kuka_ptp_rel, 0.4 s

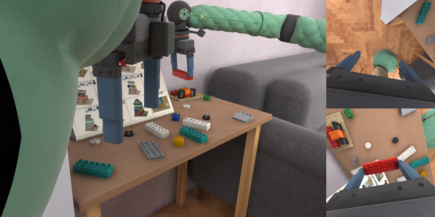R joints 97 39 -88 102 -85 102 -9, 767 -145 919, -4 -12 -99, -95 31 0, 94. L joints 80 93 -52 141 113 -106 76, 406 434 995, 0 -1 -100, 41 -91 0, 110. Torso joints 478. Base. Camera 177 645 1113, 62 -71 -34, -75 -66 3

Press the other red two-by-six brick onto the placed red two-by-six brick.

R: PTP_REL {A1 0.04, A2 8.26, A3 -0.14, A4 1.31, A5 -5.10, A6 -2.02, A7 -40.23}
R: GRIP(84.5)
L: PTP_REL {A1 -0.07, A2 0.09, A3 -0.08, A4 -0.07, A5 -0.08, A6 0.10, A7 -0.17}
